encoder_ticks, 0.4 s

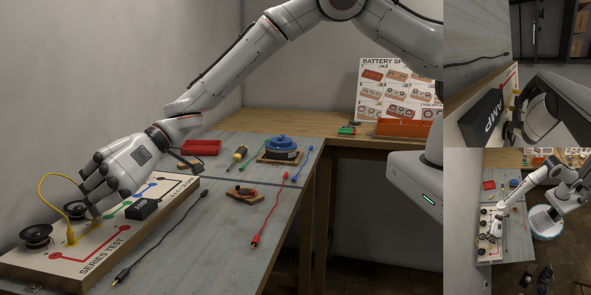R joints 4 51 81 -70 -44 7, 890 80 860, 76 -5 -64, 13 99 8, 0, tips 24 52 155, 26 78 157, 9 64 90, -14 61 80, -32 59 73. Torso joints 504. Base. Camera 641 865 1232, -4 -96 -29, -100 4 -2
2093,2633,2970,1256,1551,2129,0,24,52,155,26,78,157,9,64,90,-14,61,80,-32,59,73,504,0,0,2048

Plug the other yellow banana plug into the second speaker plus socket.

2090,2628,2986,1269,1552,2113,0,26,59,152,28,71,154,9,64,90,-15,61,79,-31,59,73,504,0,0,2048
